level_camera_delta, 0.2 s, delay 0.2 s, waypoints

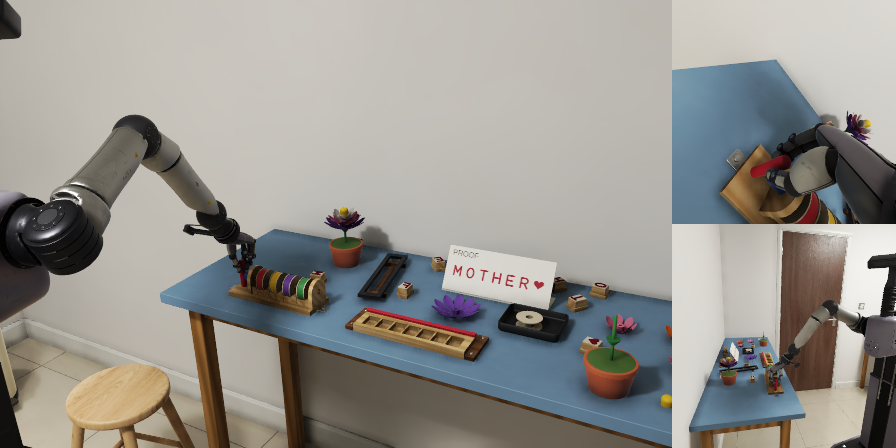R -273 673 1509, 1 100 0, 53 0 85, 8, tips 13 28 104, 20 49 105, 5 48 105, -8 35 48. Base. Camera 740, -2 35 94, 100 5 0

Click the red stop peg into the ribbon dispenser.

R500506500500500501492t502518493i498490497m500491496r500500500 B500500500
